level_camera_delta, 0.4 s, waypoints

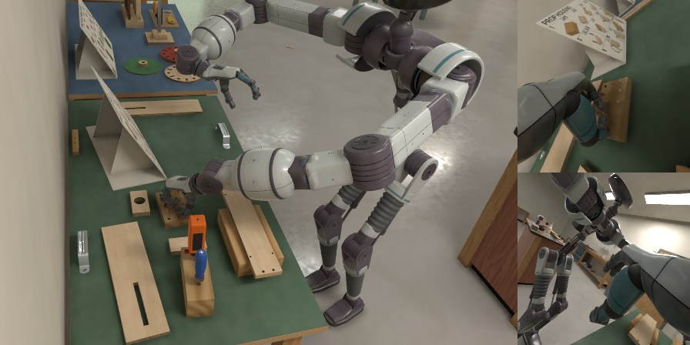R 52 852 1587, 60 77 -23, 70 -64 -31, 96, tips 21 0 153, 29 117 155, 6 117 154. L -139 1054 1162, -17 98 -5, 81 11 -58, 3, tips 24 -41 133, 27 -75 135, 8 -54 93. Base. Camera 1888, 8 60 80, 99 -13 0

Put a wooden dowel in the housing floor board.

R500500500500500500501t500500500i500500500 L499510500t500500500i500500500m500500500 B500500500
